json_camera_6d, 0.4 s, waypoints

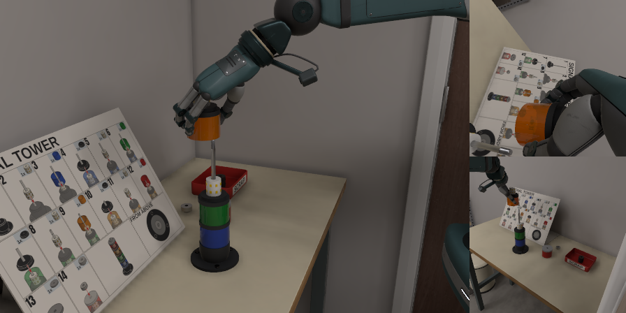R -53 -58 792, -35 65 68, -77 21 -60, 51, tips 15 12 124, 24 78 125, 6 78 125. Camera 506, 0 -94 -34
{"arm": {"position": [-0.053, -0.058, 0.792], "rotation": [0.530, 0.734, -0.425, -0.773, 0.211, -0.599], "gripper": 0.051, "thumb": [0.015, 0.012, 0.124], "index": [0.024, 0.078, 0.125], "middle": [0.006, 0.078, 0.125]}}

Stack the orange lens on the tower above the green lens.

{"arm": {"position": [-0.042, -0.068, 0.818], "rotation": [0.497, 0.743, -0.448, -0.803, 0.198, -0.562], "gripper": 0.036, "thumb": [0.015, 0.029, 0.122], "index": [0.023, 0.070, 0.124], "middle": [0.006, 0.069, 0.124]}}
